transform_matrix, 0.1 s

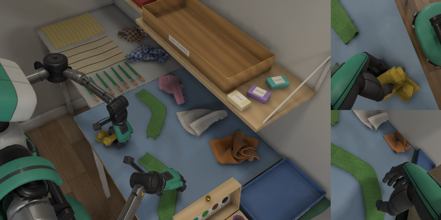R 463 -326 83, 0 0 -100, 99 11 0, 42, tips 15 18 124, 21 75 125, 4 76 125, -13 76 122, -27 78 109. L 432 19 30, -14 63 -76, -17 74 65, 16, tips 16 -33 123, 21 -63 125, 4 -64 125, -12 -60 122, -28 -61 109. Base. Camera 144 -751 1092, 39 54 -75, 82 -58 1
right matrix: -0.111 0.994 0.001 0.463 0.994 0.111 -0.003 -0.326 -0.003 0.001 -1.000 0.083; gripper: 0.042; thumb: 0.015 0.018 0.124; index: 0.021 0.075 0.125; middle: 0.004 0.076 0.125; ring: -0.013 0.076 0.122; little: -0.027 0.078 0.109
left matrix: -0.975 -0.171 -0.142 0.432 -0.222 0.741 0.634 0.019 -0.003 0.649 -0.760 0.030; gripper: 0.016; thumb: 0.016 -0.033 0.123; index: 0.021 -0.063 0.125; middle: 0.004 -0.064 0.125; ring: -0.012 -0.060 0.122; little: -0.028 -0.061 0.109
base: 0.000 0.000 0.000

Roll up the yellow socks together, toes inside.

right matrix: -0.111 0.994 0.001 0.463 0.994 0.111 -0.004 -0.326 -0.004 0.001 -1.000 0.083; gripper: 0.043; index: 0.021 0.076 0.125; middle: 0.004 0.075 0.125; little: -0.028 0.078 0.109
left matrix: -0.973 -0.195 -0.123 0.430 -0.231 0.821 0.523 0.021 -0.001 0.537 -0.844 0.033; gripper: 0.000; thumb: 0.016 -0.036 0.123; index: 0.021 -0.061 0.124; middle: 0.004 -0.062 0.124; ring: -0.012 -0.060 0.121
